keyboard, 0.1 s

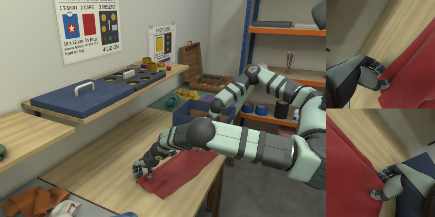R 150 679 1100, 3 100 -4, -75 4 66, 42, tips 13 13 104, 18 67 105, 3 68 105, -11 66 102. L -82 674 869, -2 100 2, 75 3 -66, 30, tips 13 -18 104, 18 -61 105, 4 -60 105, -11 -61 102. Base. Camera 693, 0 39 92, 100 0 0

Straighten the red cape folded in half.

R> d1 s1 z16 index 0 2 0 middle 0 1 0 ring 0 1 0
